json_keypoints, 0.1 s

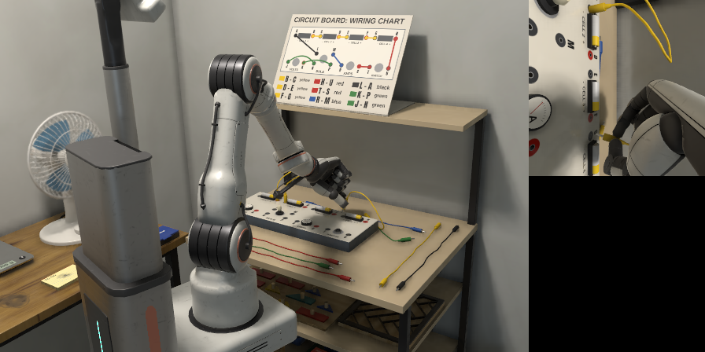R 650 194 827, 53 -47 -71, 66 75 0, 0, tips 25 52 155, 27 77 157, 10 64 89, -14 61 79, -32 59 72. Camera -537 -967 1519, 56 75 -34, 79 -61 -5
{"arm": {"points": [586.3, 249.9, 912.3, 643.2, 186.1, 827.4, 656.4, 201.1, 827.4], "thumb": [24.9, 52.0, 154.5], "index": [26.6, 77.2, 157.1], "middle": [9.6, 63.6, 88.9], "ring": [-14.5, 61.2, 79.3], "little": [-31.7, 59.3, 72.0]}}

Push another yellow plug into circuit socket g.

{"arm": {"points": [586.8, 249.8, 912.6, 643.4, 186.0, 827.6, 656.9, 201.2, 827.6], "thumb": [26.2, 57.5, 151.9], "index": [26.7, 72.8, 154.8], "middle": [9.6, 63.7, 88.8], "ring": [-14.6, 61.4, 79.8], "little": [-31.2, 59.3, 72.0]}}
